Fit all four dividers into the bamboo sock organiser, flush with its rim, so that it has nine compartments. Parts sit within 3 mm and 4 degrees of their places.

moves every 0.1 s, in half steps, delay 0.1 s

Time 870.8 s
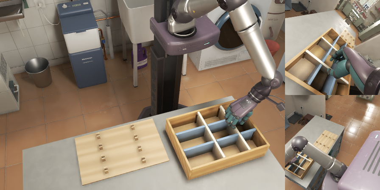C548 R594741426501600501408501461027t515526625i521568626m504567625r487569621l473570609e572622477

R498386502498500502500
R498416502
R498450502
hold
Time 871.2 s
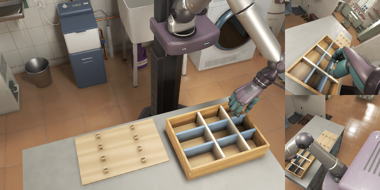C548 R594725426500600500408500461027t515526625i521568626m504567625r487569621l473570609e568615483

hold
hold
hold
hold
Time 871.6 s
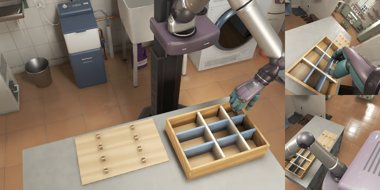C548 R594722426500600500408500461027t515526625i521568626m504567625r487569621l473570609e567614484

hold
hold
hold
hold
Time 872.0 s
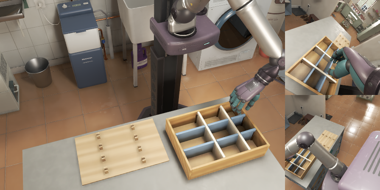C548 R594722426500600500408500461027t515526625i521568626m504567625r487569621l473570609e567614484

hold
hold
hold
hold
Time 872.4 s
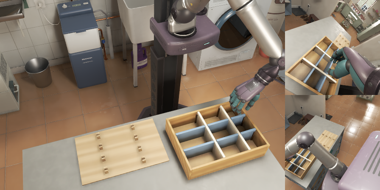C548 R594722426500600500408500461027t515526625i521568626m504567625r487569621l473570609e567614484

done
